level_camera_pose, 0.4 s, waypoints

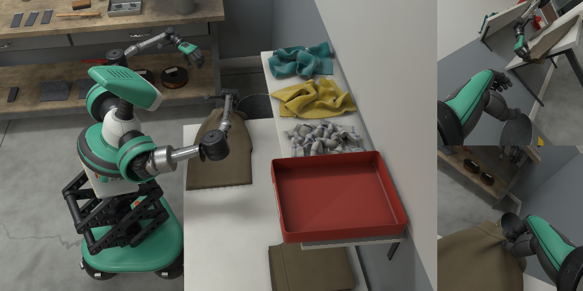R -36 1425 1514, 1 100 2, -1 -2 100, 0, tips 22 38 124, 23 54 127, 7 48 125, -13 47 121, -27 49 109. L -204 1386 1819, 36 87 -34, -63 50 59, 57, tips 15 -11 124, 21 -83 125, 4 -83 125, -13 -84 122, -27 -85 109. Base. Camera 2241, -4 74 67, 100 6 0
R491856628501600502499498600000t500500500i500500500m500500500r500500500l500500500 L449847705536587466437550559057t500500500i500500500m500500500r500500500l500500500 B500500500

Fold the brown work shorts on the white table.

R491859629501600501499499600000t497533484i496478491m499491495l500502500
